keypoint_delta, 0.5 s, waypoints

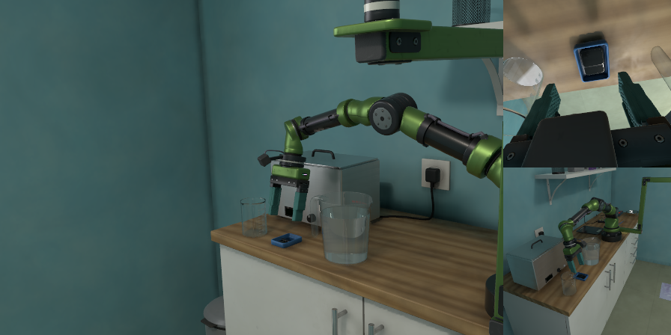R 68 351 1182, -18 97 -16, 67 0 -75, 76. Camera 427, -1 19 98, 100 5 0

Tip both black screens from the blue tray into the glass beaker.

R510549492499500502498500501
